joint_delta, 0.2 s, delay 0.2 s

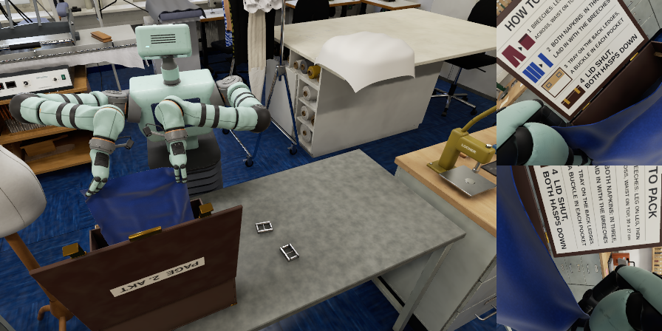R joints 110 72 -84 112 100 -111 80, 528 -270 362, 6 -57 -82, 99 12 0, 0, tips 7 37 103, 17 34 102, 3 42 107. L joints 97 28 -56 95 105 -132 133, 503 -35 332, 1 -5 -100, -99 -11 0, 0, tips 9 -40 104, 18 -39 105, 3 -44 106. Torso joints 259. Base. Camera 1261 -24 935, -77 20 -61, 27 96 -2

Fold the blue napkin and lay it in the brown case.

R488505490537486500535500t512535477i496481487m503483489 L479504479537484510525501t509464477i496524485m501515491 B500500500
